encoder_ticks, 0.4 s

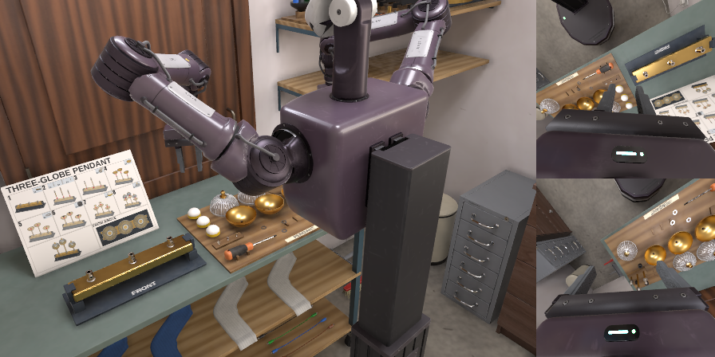R joints -23 129 23 109 -76 32 156, 424 -370 364, -7 -3 -100, 48 88 -6, 110. L joints 142 35 -132 114 -67 34 125, 445 182 377, 0 0 -100, 56 83 0, 36. Torso joints 855. Base. Camera -528 676 933, 69 -53 -49, -63 -77 -4
1781,3516,2305,3288,1186,2410,3826,110,3668,2452,549,3343,1281,2435,3476,36,855,0,0,2048

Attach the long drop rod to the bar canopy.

1775,3515,2299,3276,1189,2410,3814,110,3661,2438,553,3333,1282,2438,3481,36,855,10,-23,2011
